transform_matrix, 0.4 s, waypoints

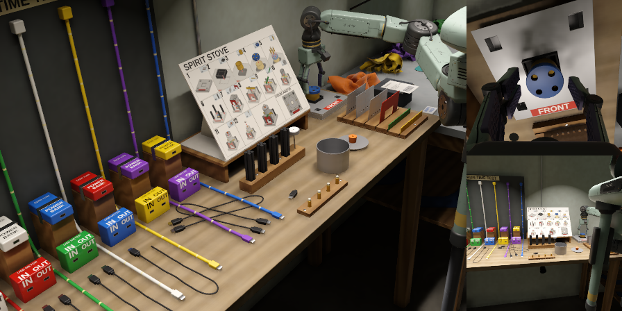R 807 -7 939, 0 -2 -100, -7 -100 2, 68. Base. Camera -484 1326 1703, 70 -52 -49, -63 -78 -8
matrix: 0.997 -0.074 -0.004 0.807 -0.074 -0.997 -0.017 -0.007 -0.003 0.018 -1.000 0.939; gripper: 0.068
base: 0.000 0.000 0.000

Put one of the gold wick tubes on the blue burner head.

matrix: 0.999 -0.020 0.040 0.724 -0.019 -1.000 -0.018 0.024 0.040 0.017 -0.999 0.983; gripper: 0.028
